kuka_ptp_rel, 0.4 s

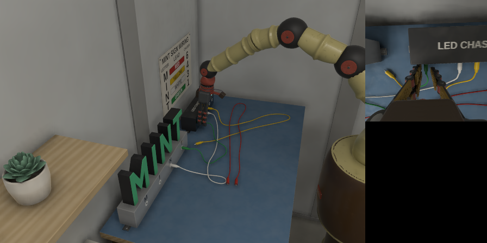R joints 27 42 19 65 2 47 -16, 712 -333 56, 10 -3 -99, -21 -98 1, 26. Torso joints 259. Base. Camera 571 1056 909, 15 -84 -52, -99 -15 -4

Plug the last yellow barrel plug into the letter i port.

PTP_REL {A1 0.13, A2 -6.46, A3 1.05, A4 5.27, A5 0.67, A6 0.19, A7 -5.05}
GRIP(35.6)
